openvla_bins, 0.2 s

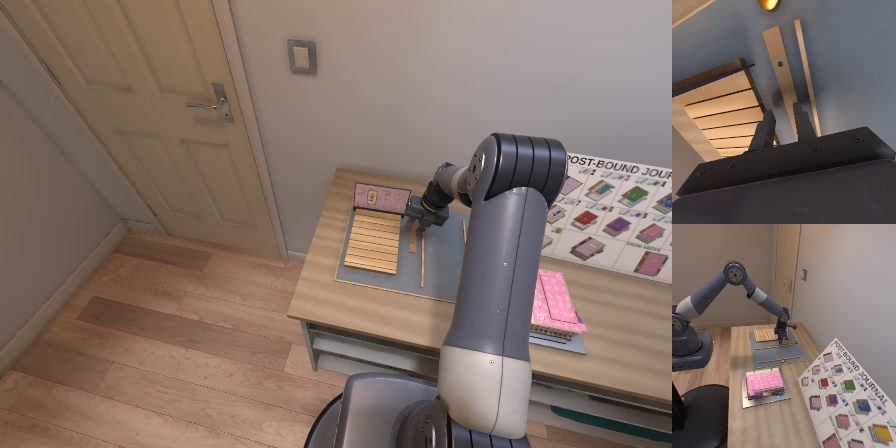R 239 18 886, -21 58 79, 95 29 4, 28. Base. Camera 731, 0 -64 -77

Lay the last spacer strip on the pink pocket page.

129 131 125 123 146 113 65 128 128 128
